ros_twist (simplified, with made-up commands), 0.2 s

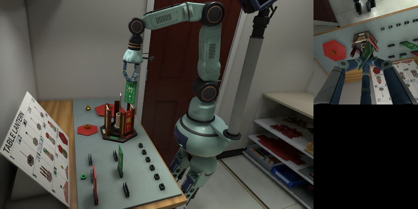R 383 -83 325, 2 1 -100, 69 72 2, 0, tips 0 -10 146, 6 4 145, -6 4 145. Base. Camera 664 823 626, -40 -82 -40, -92 38 13

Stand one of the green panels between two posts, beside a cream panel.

twist: {linear: {x: 0.027, y: -0.199, z: 0.017}, angular: {x: -0.01, y: 0.00, z: 0.63}}
gripper: {position: 0.012}
thumb: {thumb_x: 0.000, thumb_y: 0.000, thumb_z: 0.000}
index: {index_x: 0.000, index_y: 0.000, index_z: 0.000}
middle: {middle_x: 0.000, middle_y: 0.000, middle_z: 0.000}
cmd_vel: {linear: {x: 0.000, y: 0.000}, angular: {z: 0.00}}
